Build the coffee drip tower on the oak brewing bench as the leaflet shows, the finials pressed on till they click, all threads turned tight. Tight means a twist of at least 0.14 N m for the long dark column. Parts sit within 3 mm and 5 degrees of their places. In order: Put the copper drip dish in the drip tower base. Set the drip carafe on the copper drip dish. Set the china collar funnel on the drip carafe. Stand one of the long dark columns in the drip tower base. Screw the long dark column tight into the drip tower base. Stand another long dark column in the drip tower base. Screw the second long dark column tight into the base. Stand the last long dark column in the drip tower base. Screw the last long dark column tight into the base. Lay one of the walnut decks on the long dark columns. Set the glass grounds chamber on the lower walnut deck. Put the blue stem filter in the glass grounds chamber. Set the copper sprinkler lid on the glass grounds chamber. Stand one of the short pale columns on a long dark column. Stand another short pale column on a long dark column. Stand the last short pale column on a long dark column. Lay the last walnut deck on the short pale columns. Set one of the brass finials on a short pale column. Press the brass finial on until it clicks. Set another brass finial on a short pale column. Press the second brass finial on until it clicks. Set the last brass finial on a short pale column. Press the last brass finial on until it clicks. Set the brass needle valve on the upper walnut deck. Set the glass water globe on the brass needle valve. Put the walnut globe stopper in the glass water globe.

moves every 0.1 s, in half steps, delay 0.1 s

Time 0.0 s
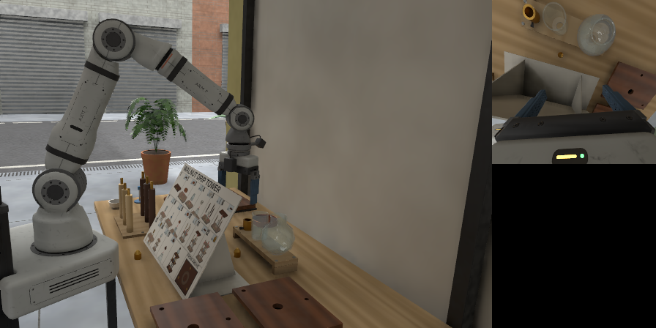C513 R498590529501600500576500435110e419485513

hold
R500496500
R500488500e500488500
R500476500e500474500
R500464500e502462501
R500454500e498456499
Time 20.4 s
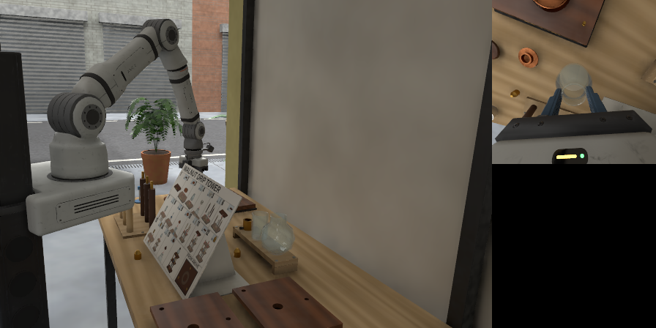C513 R454612629500600500581500441047e431474588

R548464593
R549466596
R549464596
R550468594
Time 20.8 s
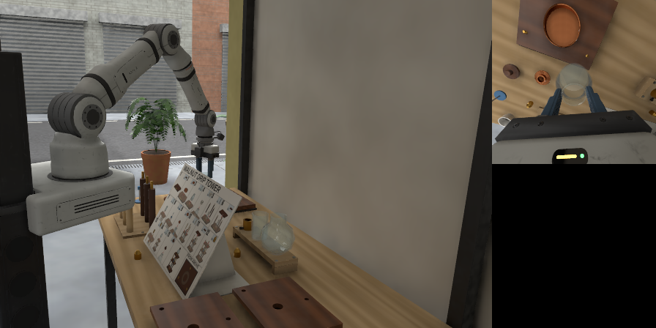C513 R464604648500600499581500441047e432479591

R550480594
R549498592
R539526578
R530548558
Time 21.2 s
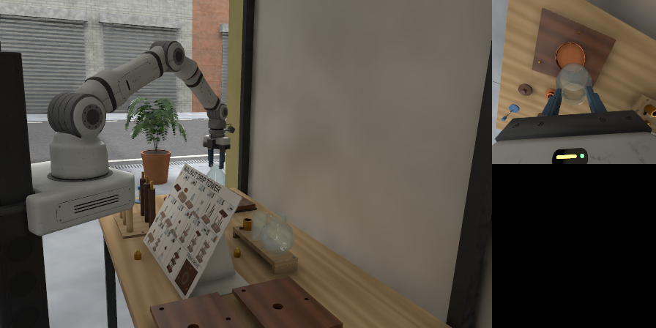C513 R474600667500600499581500441047e435493598

R517550534
R509538515
R502520504
hold
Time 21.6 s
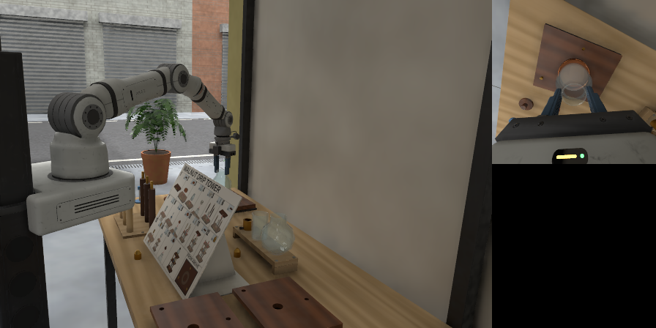C513 R478609675500600500581500441047e438509602

R500498500
hold
hold
hold
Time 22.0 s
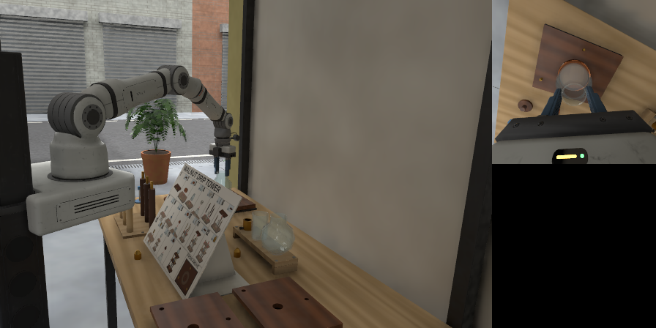C513 R478610675500600500581500441047e438510602

hold
R500500500
R500506500
R500510500
R501510498
R501508498
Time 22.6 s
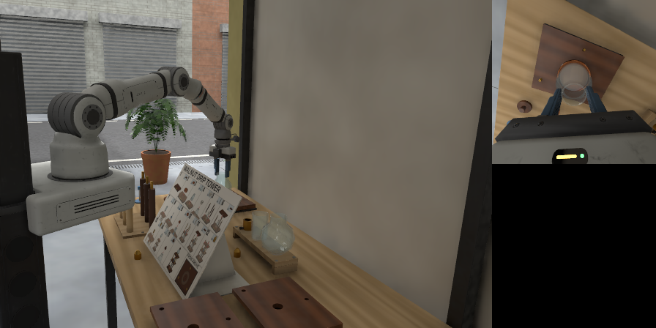C513 R478612675500600500581500441047e438511603

R499508497
R498510499
R498510499
R500510500
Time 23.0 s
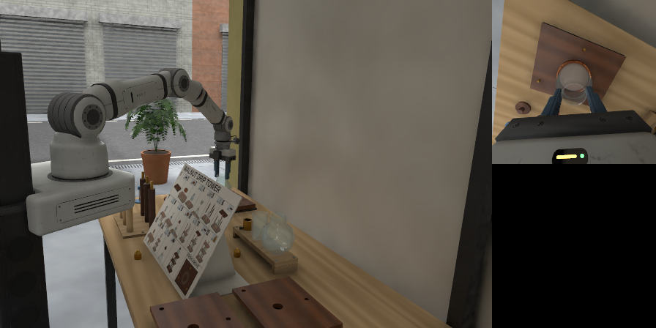C513 R478614675500600500581500441047e438512603

R500508500
R500510500
R500508500
R500506500
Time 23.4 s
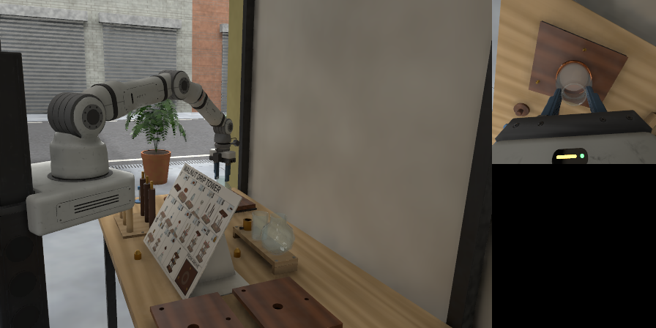C513 R478616675500600500581500441047e438514603

R500498500
hold
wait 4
R500500500500500500517
hold
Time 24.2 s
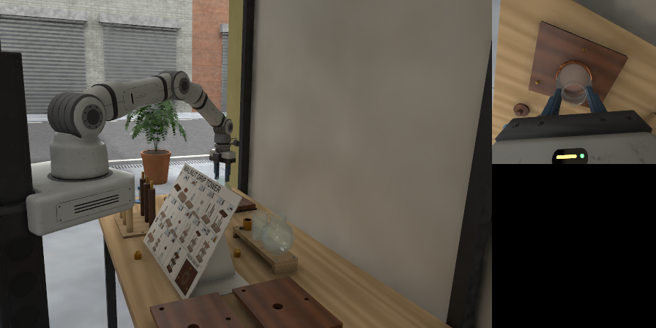C513 R479616675500600500581500441047e438514603

hold
hold
hold
hold
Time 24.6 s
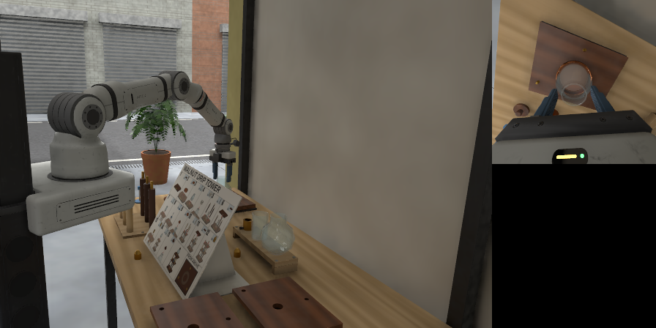C513 R479616675500600500581500441064e438514603

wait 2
R498482499
R497462498
R485434498
R468424492500498500500
R439432488500496500500
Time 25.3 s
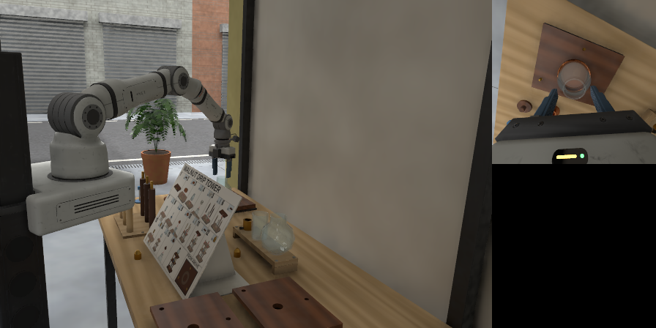C513 R477609675500600500581500441064e437508602

R416456480500496500500
R399490480500494500500
R396514478500492500516
R394526477499492502500
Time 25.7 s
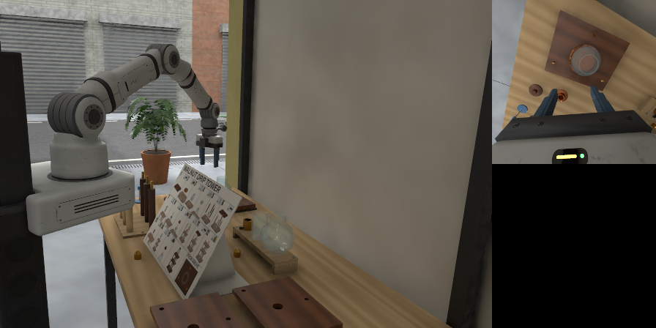C513 R462600672501600501583500444064e429491600

R396526478499492502500
R394528477500492500500
R396528478500492500500
R396528478500492500500
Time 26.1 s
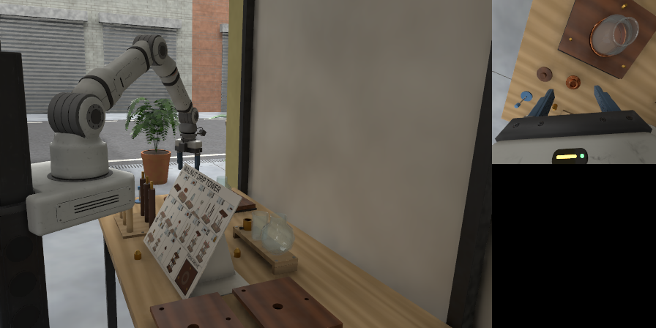C513 R440606667501600501586500448080e418485601

R396528478500492500500
R396528478500492500500
R395528479499492502500
R395528479499492502500
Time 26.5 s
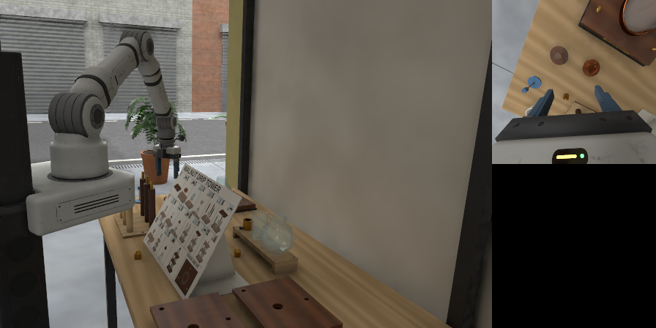C513 R419612663501600501589499453080e407483603

R396530478500490500500
R396528478500492500500
R396528478500492500500
R396528478501492503500
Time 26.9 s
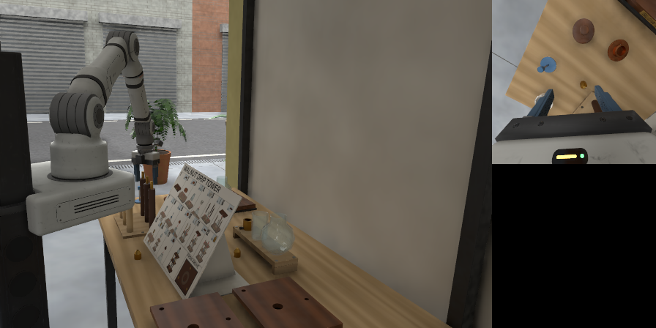C513 R395618658501600501591499459080e391484605

R399530477499494502500
R410534482500496500500
R427540485500496500500
R450536490
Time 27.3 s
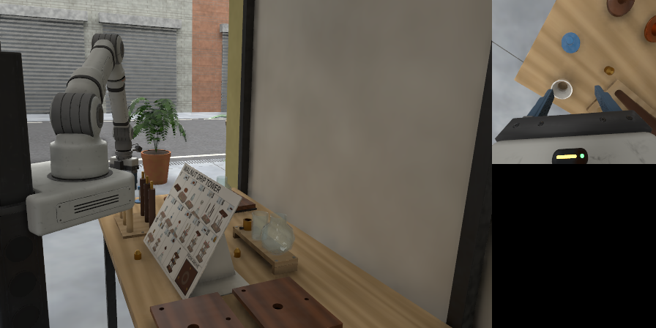C513 R377624655501600500593499463080e381486606

R468526494
R485514498502498501500
hold
hold
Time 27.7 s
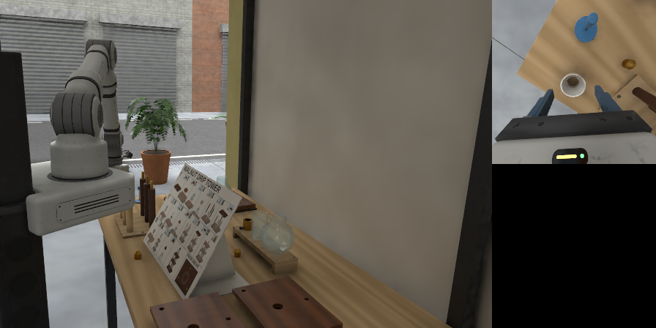C513 R369630653501600501594500465080e376491607

hold
hold
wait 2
R500510500
R499522502
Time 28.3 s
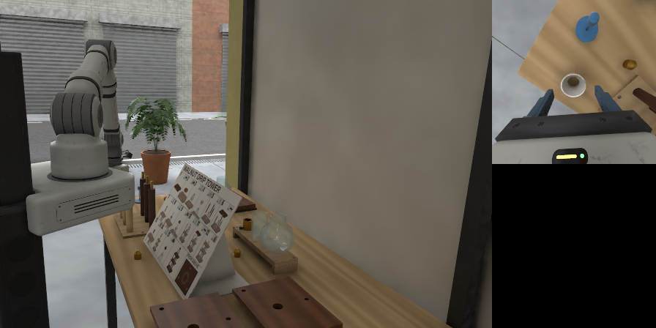C513 R369631653500600501594500465080e376491607

R499536502
R499542502
R500538500
R500528500
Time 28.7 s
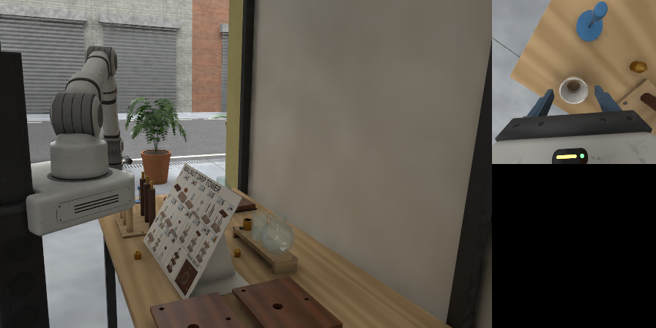C513 R369638653500600501594500465080e376496609

R500516500
hold
R500500500
R499498497500500500470
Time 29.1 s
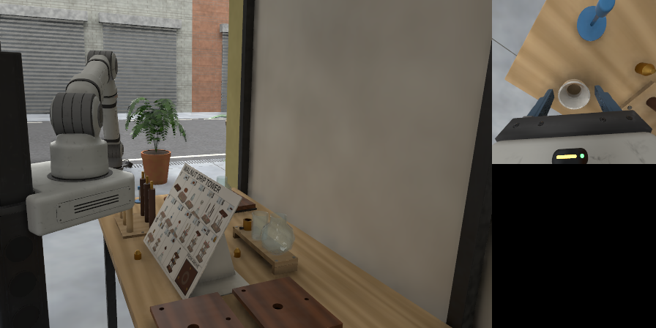C513 R369640654500600501594500465080e376499610

hold
R500500500
hold
hold
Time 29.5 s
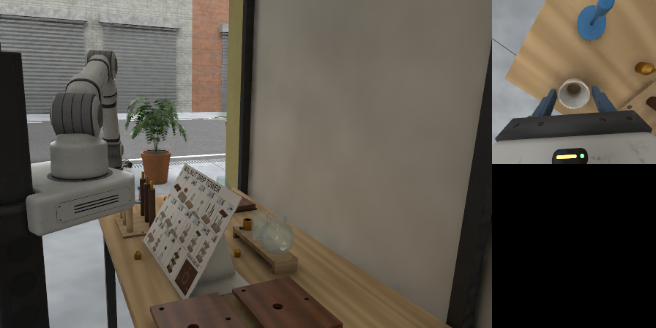C513 R369640653500600501594500465064e376499610

hold
hold
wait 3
R500482500
R506462501
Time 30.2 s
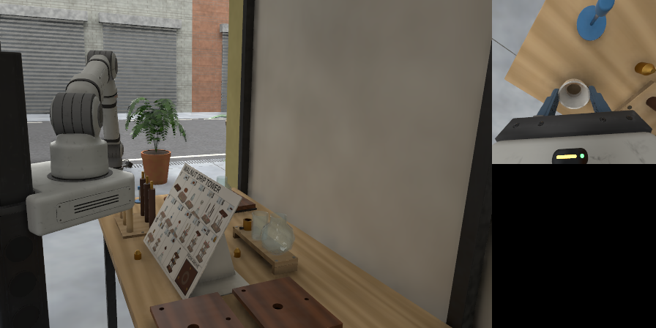C513 R369640653500600501594500465057e376499610

R526440507
R550430510
R577436517
R594452519
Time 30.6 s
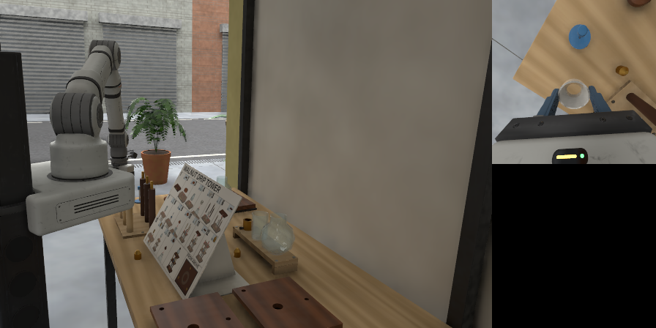C513 R376628655500600501594500465057e380491608

R602462521
R604462522
R602460521
R602460521
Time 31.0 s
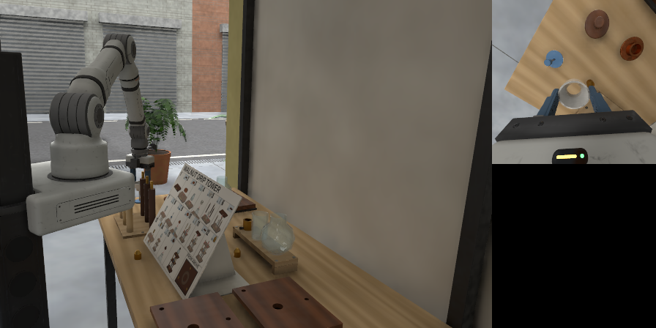C513 R399619660500600501594500465057e396485605

R604462522
R604462522
R603462519498500499500
R602460521
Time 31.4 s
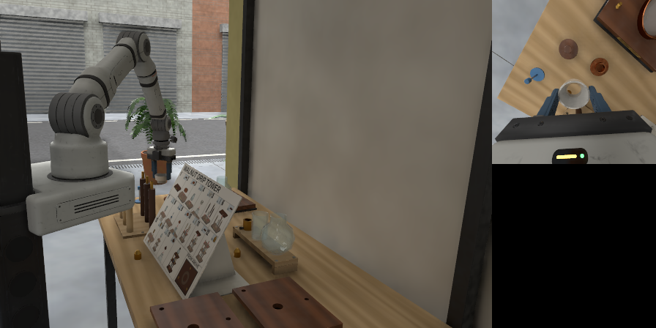C513 R418612664500600501594500465057e405484603

R602462521
R604462522
R604462522
R602460521
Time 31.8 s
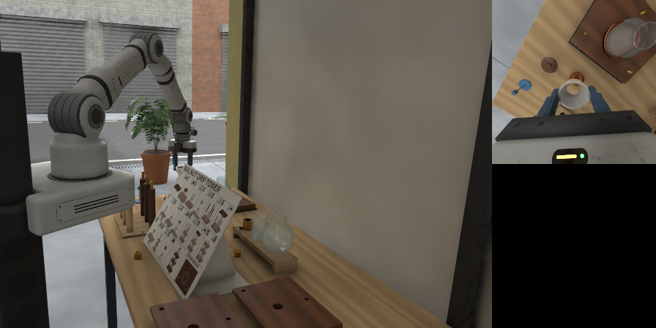C513 R440604668500600500594500465057e416484601

R602462521
R602464521
R604476522
R602496521
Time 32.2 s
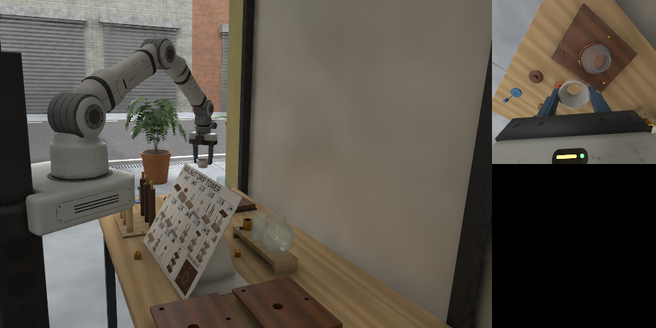C513 R463596673500600500594500465057e429491600

R588524517
R567546513
R540550508
R518538504
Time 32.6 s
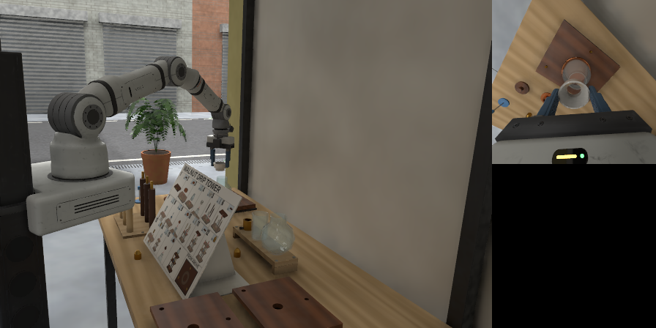C513 R477602676500600500594500465057e436502601

R506518501
R500506500
hold
hold
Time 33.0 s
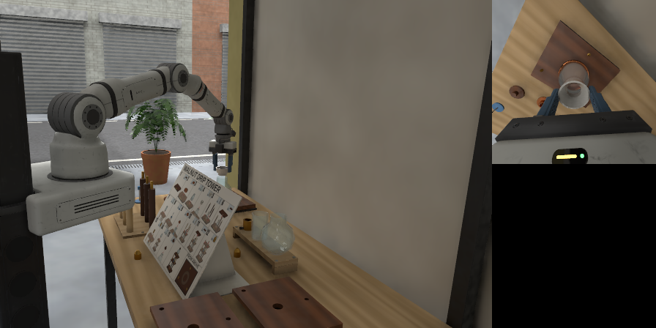C513 R479606676501600500594499465057e438508602

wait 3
R500500500
R499504497
R498508496
R499510497
R499510497
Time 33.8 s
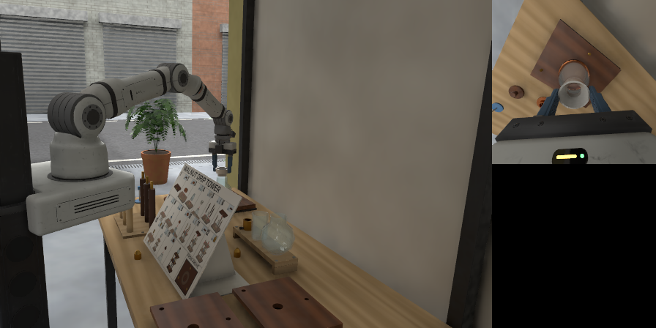C513 R478607676501600500594499465057e438508602

R501510498
R498510499
R500510500
R500510500
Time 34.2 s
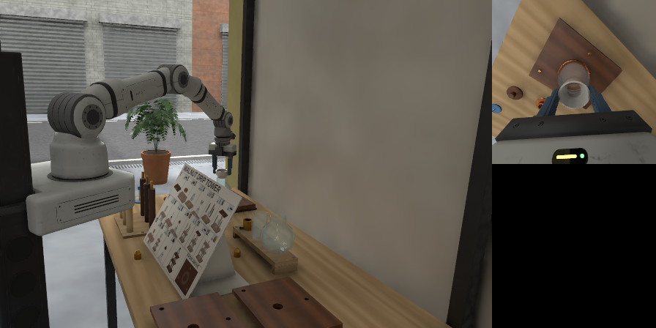C513 R478610675501600500594499465057e438509602

R500510500
R498508499
R498508499
R500506500
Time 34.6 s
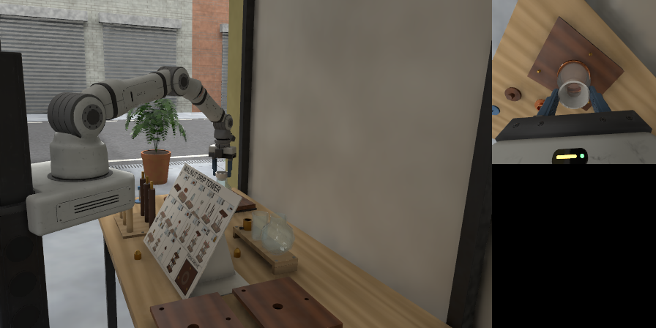C513 R478612675501600500594499465057e438511603

R500498500
hold
hold
hold
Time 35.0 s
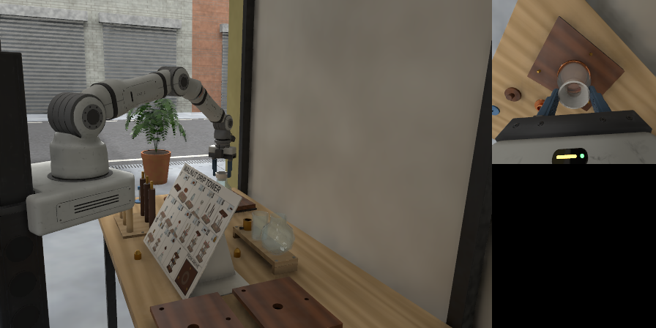C513 R478612675501600500594499465057e438511603

hold
hold
R500500500500500500517
hold
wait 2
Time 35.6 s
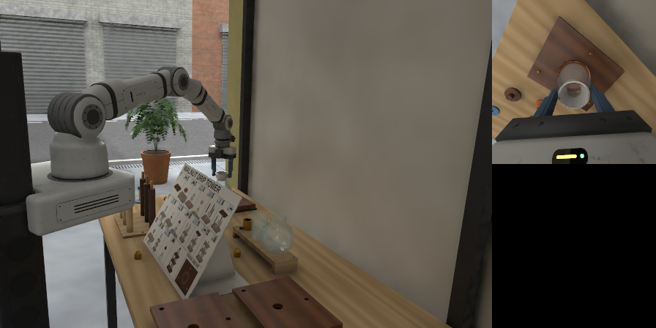C513 R478612675501600500594499465069e438511603

hold
hold
R501480498
R499458497
R491430485
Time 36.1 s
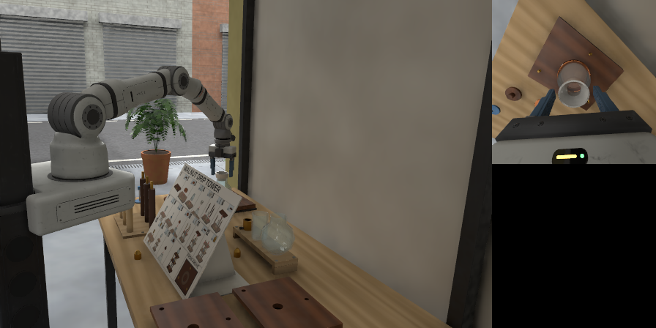C513 R479609675501600500594499465074e438510603

R477418469499498502500
R459426444500496500500
R443450422500494500472
R433470407499492502500
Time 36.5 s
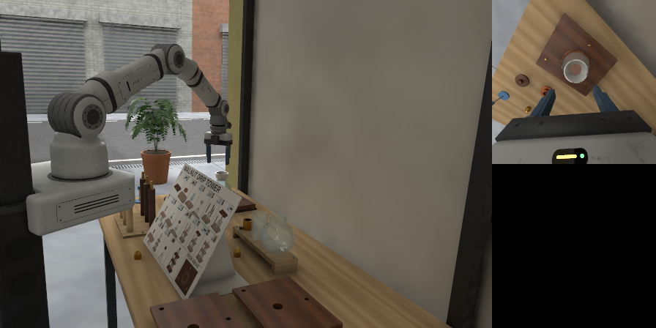C513 R473595667501600501594499467074e435493598

R433478404499492502500
R433482404499492502500
R433482404498490499500
R430482405498490499500
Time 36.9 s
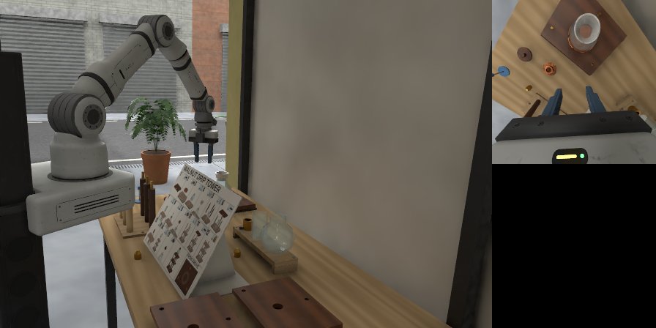C513 R459591648500600501596500472046e428472588

R430482405499490502500
R432482406499490502500
R433484404499490502500
R433484404499490502500
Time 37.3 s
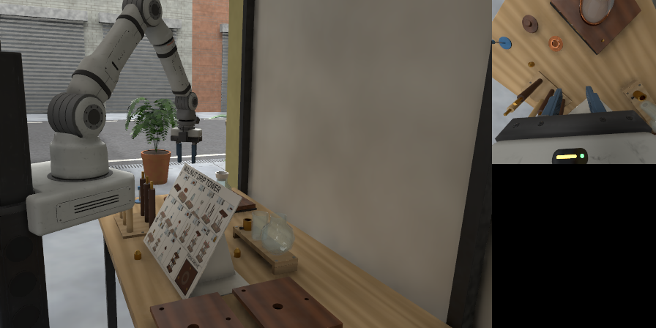C513 R445587629501600501598499479046e420458577

R432482406499490502500
R432484406499490502500
R433490407499492502500
R440510415499494502500
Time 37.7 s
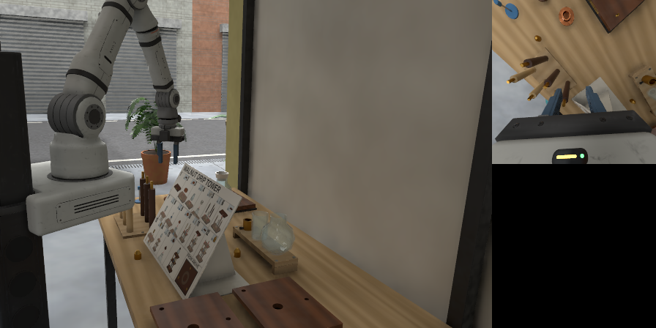C513 R429584607500600501599500487046e410445563

R450528429498494499500
R466536453
R477530472
R491516485
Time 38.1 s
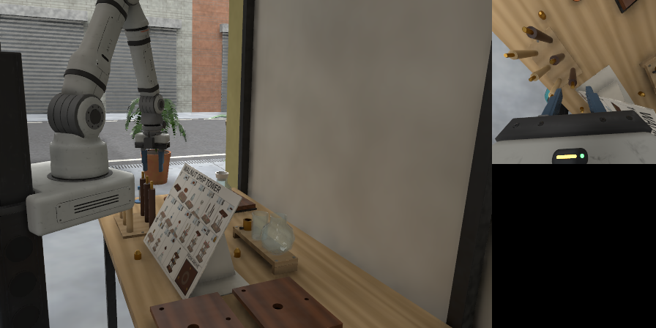C513 R421590596501600500599499489046e408445563

hold
R500500500
hold
hold
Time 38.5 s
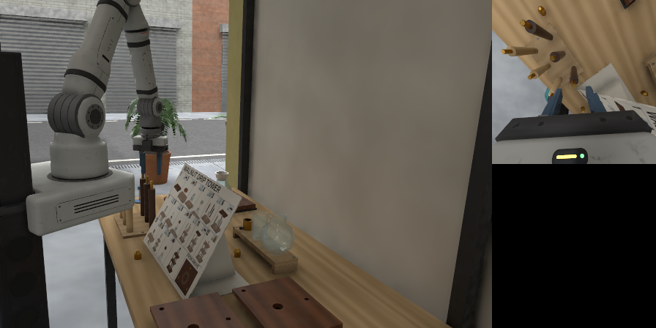C513 R420591595500600500599500489046e408445564

hold
hold
R502516501
R502534501
R502556501
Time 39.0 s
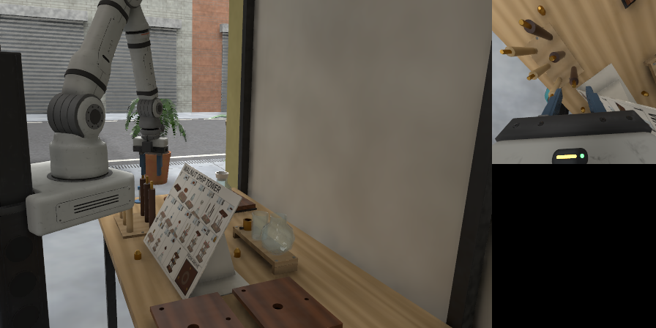C513 R421593595500600500599500489046e409446565

R499572502
R500582500
R500580500
R500564500
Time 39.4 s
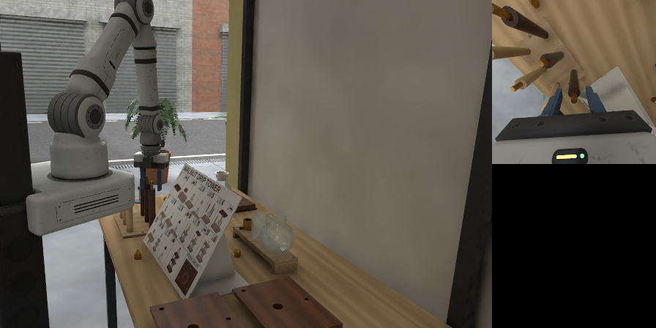C513 R421608596500600500599500489046e414456578

R498544499
R500522500
hold
hold
